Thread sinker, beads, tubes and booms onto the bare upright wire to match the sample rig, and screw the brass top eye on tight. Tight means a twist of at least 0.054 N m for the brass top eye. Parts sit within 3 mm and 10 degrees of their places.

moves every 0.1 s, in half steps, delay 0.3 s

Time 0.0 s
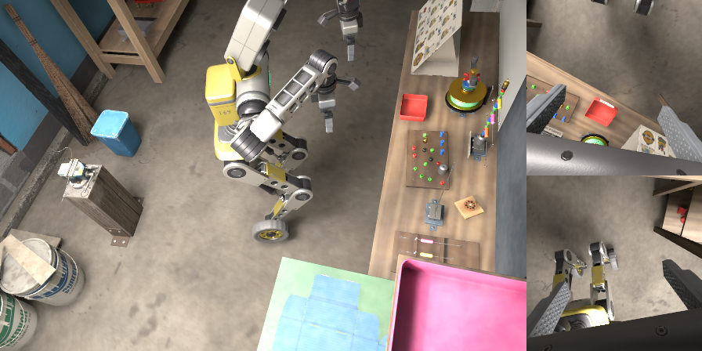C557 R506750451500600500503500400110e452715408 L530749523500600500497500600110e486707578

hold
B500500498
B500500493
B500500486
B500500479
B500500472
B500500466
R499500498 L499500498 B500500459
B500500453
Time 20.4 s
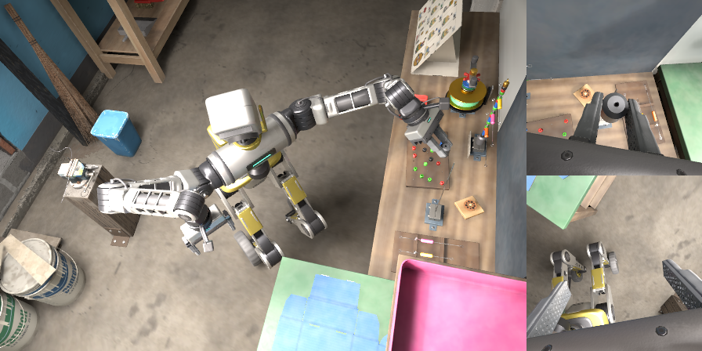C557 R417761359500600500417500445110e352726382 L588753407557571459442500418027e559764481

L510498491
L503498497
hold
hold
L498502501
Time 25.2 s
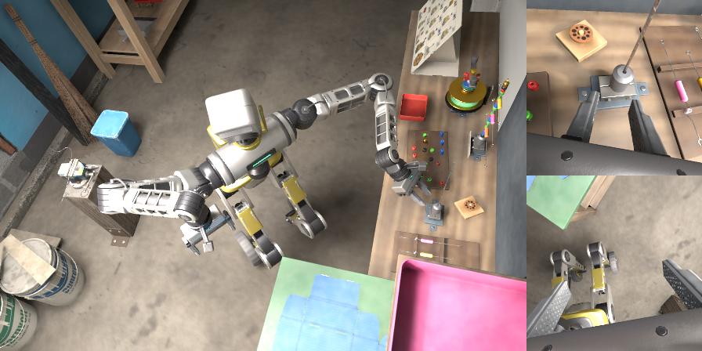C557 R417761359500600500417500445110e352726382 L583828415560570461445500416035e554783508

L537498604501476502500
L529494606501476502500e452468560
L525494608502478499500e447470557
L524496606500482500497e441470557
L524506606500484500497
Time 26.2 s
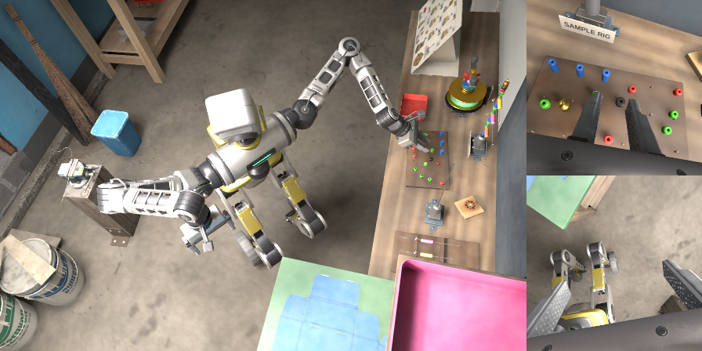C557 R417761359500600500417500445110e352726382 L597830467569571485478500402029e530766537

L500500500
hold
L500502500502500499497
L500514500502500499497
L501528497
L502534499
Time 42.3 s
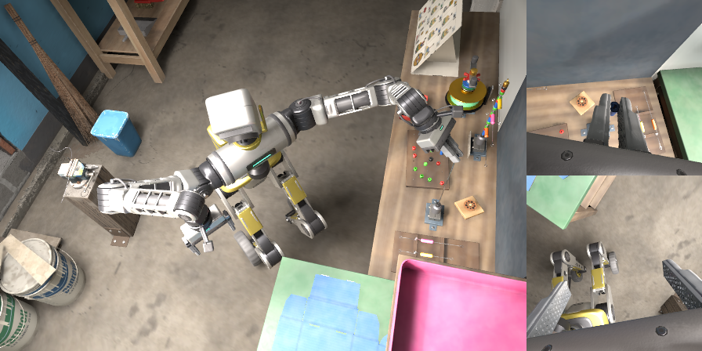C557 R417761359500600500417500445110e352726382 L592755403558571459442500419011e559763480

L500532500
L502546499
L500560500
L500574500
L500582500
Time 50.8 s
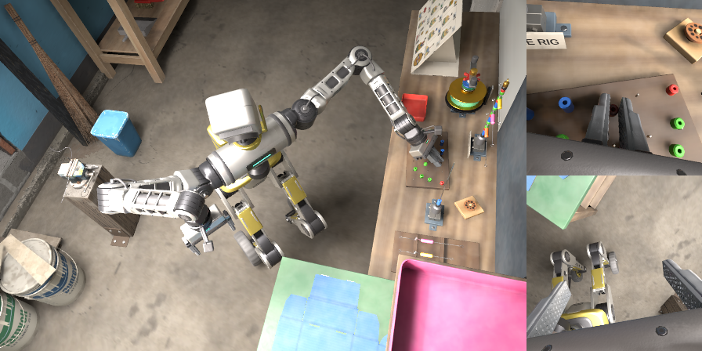C557 R417761359500600500417500445110e352726382 L606841452559571461445500417012e539772530

L495420460497488497500
L491416446499488498500
L488414439499490498500
L486412437499492496500
L484410440499494496500
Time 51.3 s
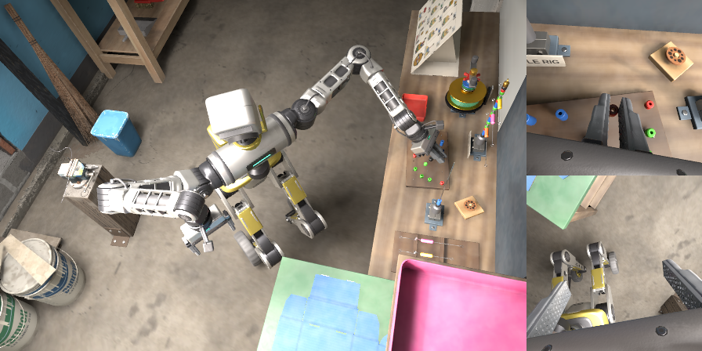C557 R417761359500600500417500445110e352726382 L606824446562569464450500413012e541773529

L482410445499496496500
L481408449
L478406453499500498500
L474404458497504499500
L471402463499506498500
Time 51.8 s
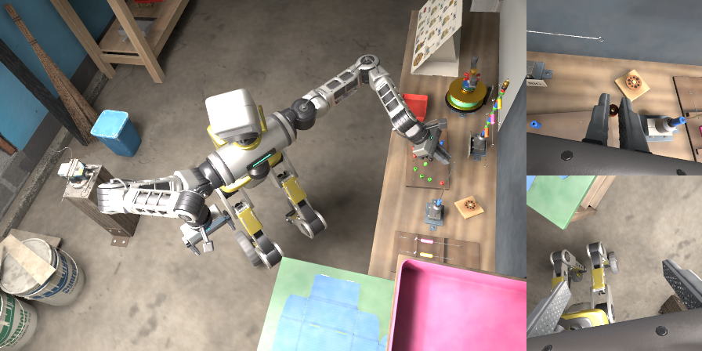C557 R417761359499600500417500445110e352726382 L601800430566567467455500411012e550776516

L471400470499508498500e522484444
L469400470499510498500e518476446
L468400475500512500500
L469406470501516502500
L482426451504514505500
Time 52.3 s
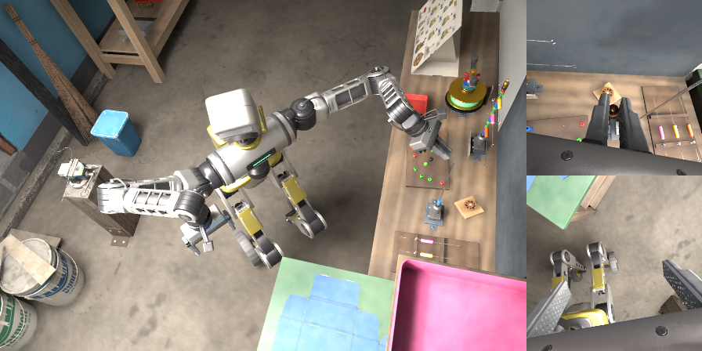C557 R417761359499600500417500445110e352726382 L594774420565566463451500413012e557773501

L499452433504510507500
L516484434504504505500
L526506451503500503500
L523510473501498502500
L513506487
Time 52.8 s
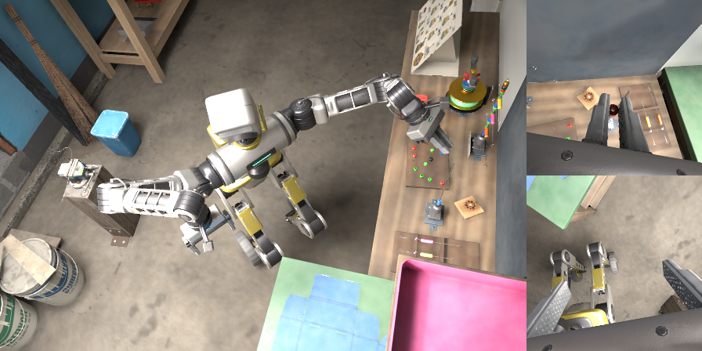C557 R417761359499600500417500445110e352726382 L589754408558570458441500419012e559766482

L505502496
hold
hold
L500506500
L500510500
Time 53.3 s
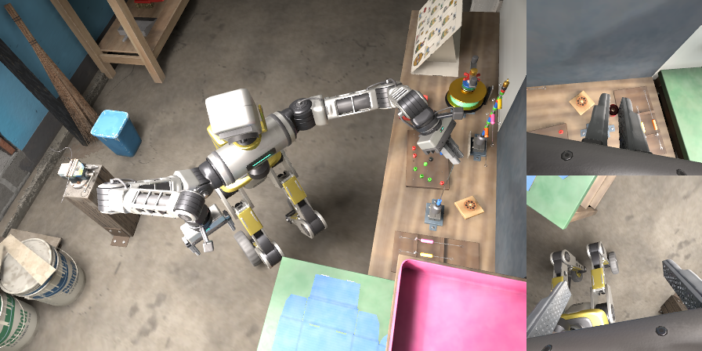C557 R417761359500600500417500445110e352726382 L593756402558571459442500419012e559766478

L500514500
L500518500
L500528500
L500540500
L500558500
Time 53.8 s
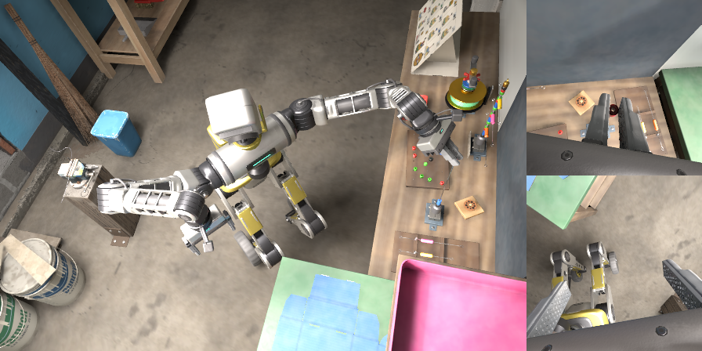C557 R417761359500600500417500445110e352726382 L593759402558571459442500418012e560767480

L500574500
L500584500
L500588500
L500590500
L500592500
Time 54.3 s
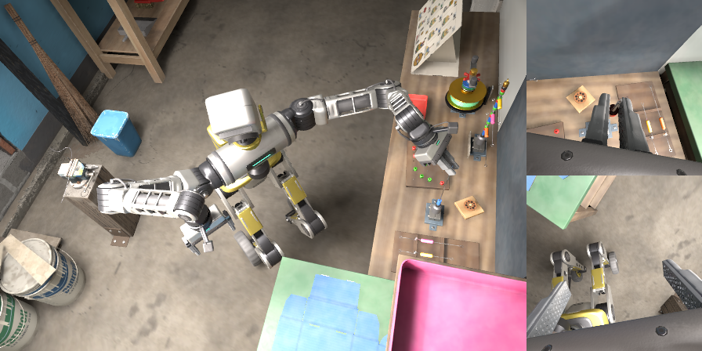C557 R417761359500600500417500445110e352726382 L593775402558570459442500418012e560774486

L500592500e495516529
L500590500
L498586501
L500584500
L500570500
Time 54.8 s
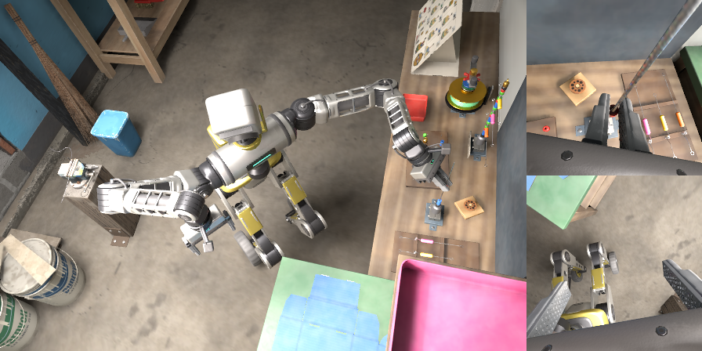C557 R417761359500600500417500445110e352726382 L593800402558570459442500418012e559780494

L500554500
L500530500
L500514500
L501504502
hold
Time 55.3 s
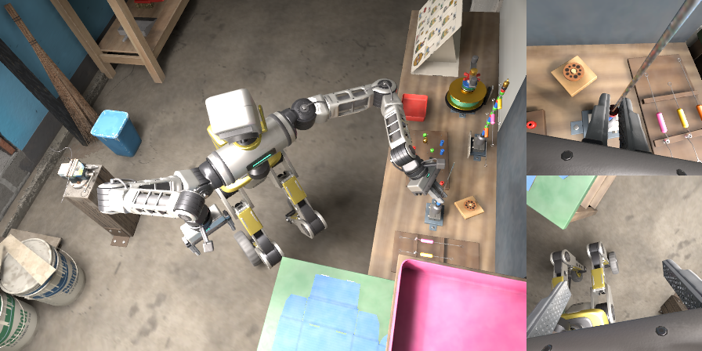C557 R417761359500600500417500445110e352726382 L593816402558571459442500418012e558784497

hold
hold
L500502500502500499513
hold
hold
hold
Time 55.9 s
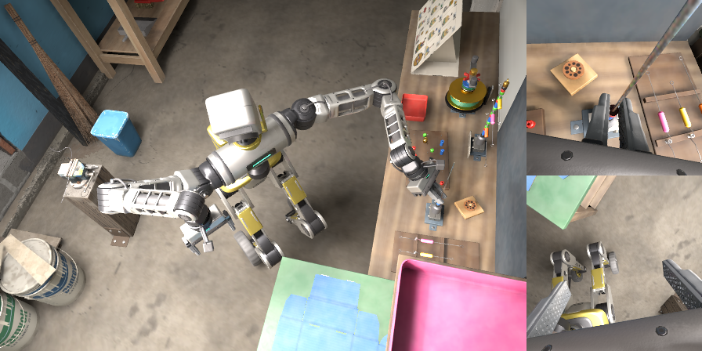C557 R417761359500600500417500445110e352726382 L593817402558570459442500418012e558784497

L489494506
L471486520
L457480535
L449478549
L466488564
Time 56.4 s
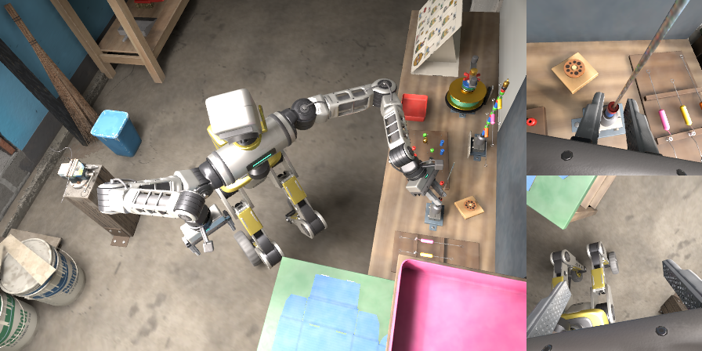C557 R417761359499600500417500445110e352726382 L590816404558571459442501418025e557783499

L502508582
L531524593501502502503
L542534596501504502500
L542532596501504502500
L535528600e439466569
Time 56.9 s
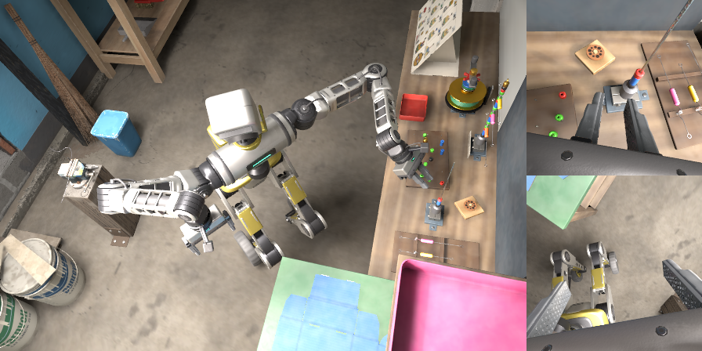C557 R417761359500600500417500445110e352726382 L587815423558571459442500419028e550777517

L532522603500502500500e435468564
L530520604e436470555
L532522603
L537530597
L535540581
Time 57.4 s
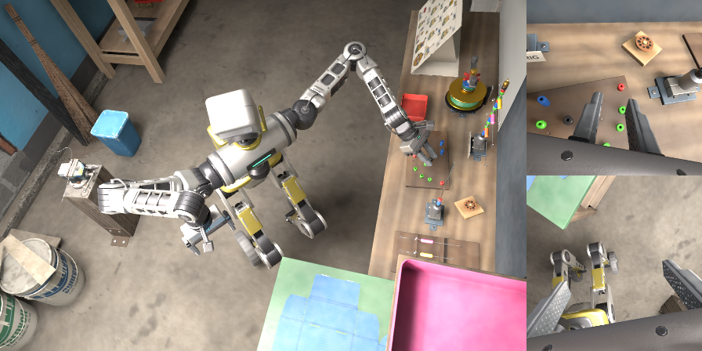C557 R417761359500600500417500445110e352726382 L596822450556571458440500420028e533767536

L526550554
L516542528
L506522511
hold
hold
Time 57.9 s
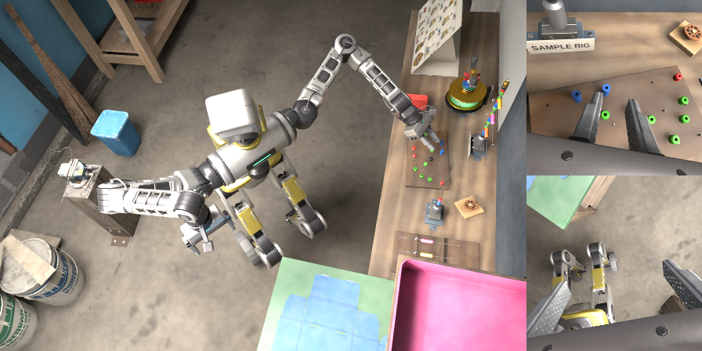C557 R417761359500600500417500445110e352726382 L604833468556571458440500420028e528764539

hold
hold
L499514498500498500497
L499530498
L501534497
L502530499
